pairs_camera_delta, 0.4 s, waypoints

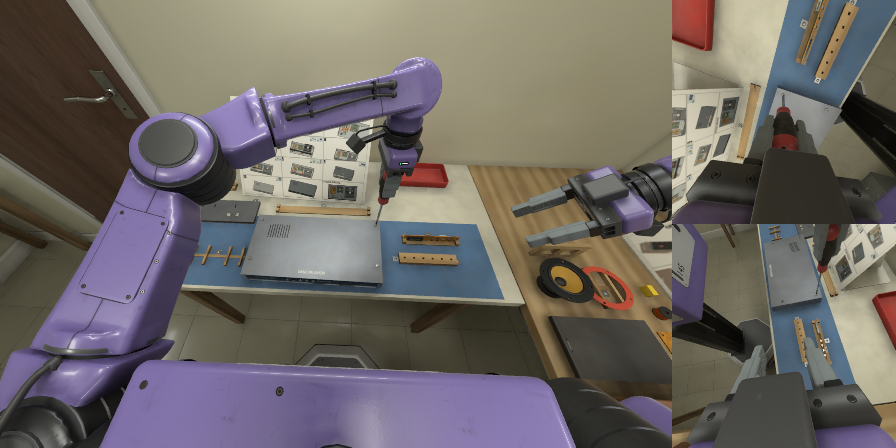R 344 1 401, -70 36 61, 7 -82 57, 55. L 119 -88 521, 0 57 82, 8 82 -57, 30. Base. Head 2 55. Camera 589, 0 -57 -82

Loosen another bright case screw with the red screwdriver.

R: position x=-1 y=+1 z=+0 rotation rx=+0.1 ry=+0.1 rz=-0.2 | L: position x=-4 y=+2 z=-1 rotation rx=+0.3 ry=+39.0 rz=+56.2 grip=-30 | base forward=+0 left=+0 turn_left=+0.0
